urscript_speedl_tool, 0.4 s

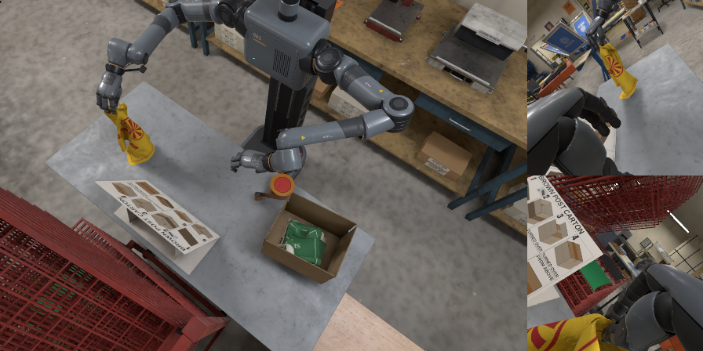R -513 1009 724, -24 91 -33, -16 -37 -91, 0, tips 16 35 125, 24 50 125, 6 52 126, -13 48 121. L 10 1016 501, -16 98 6, 93 17 -31, 60, tips 17 -9 123, 27 -85 124, 6 -85 125, -16 -85 121. Base. Camera 1299, 6 91 42, 100 -7 0

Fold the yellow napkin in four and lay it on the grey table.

speedl(in_tool([0.039, 0.014, -0.135, -0.06, -0.02, 0.09]), a=5) # right
rq_move(255) # right
set_thumb([0.000, 0.000, 0.000]) # right
set_index([0.000, 0.000, 0.000]) # right
set_middle([0.000, 0.000, 0.000]) # right
set_ring([0.000, 0.000, 0.000]) # right
speedl(in_tool([0.000, 0.000, 0.000, 0.00, 0.00, 0.00]), a=5) # left
rq_move(96) # left
set_thumb([0.000, 0.000, 0.000]) # left
set_index([0.000, 0.000, 0.000]) # left
set_middle([0.000, 0.000, 0.000]) # left
set_ring([0.000, 0.000, 0.000]) # left
set_base([0.000, 0.000, 0.000])
